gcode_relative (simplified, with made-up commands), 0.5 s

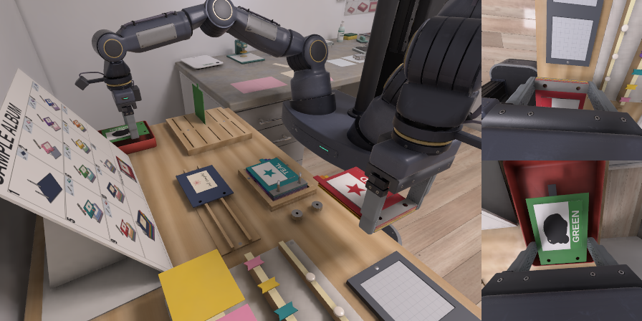R 676 -213 48, 0 0 -100, 1 -100 0, 89. L 390 416 114, 0 0 -100, 100 0 0, 90. Base. Camera 722 581 413, -37 -74 -56, -89 46 -2

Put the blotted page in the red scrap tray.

T1 G91 G1 X-0.4 Y0.5 Z-26.6 A0.2 B-0.1 C-0.2 S104.3
T2 G91 G1 X0.0 Y0.0 Z0.0 A0.0 B0.0 C0.0 S84.1
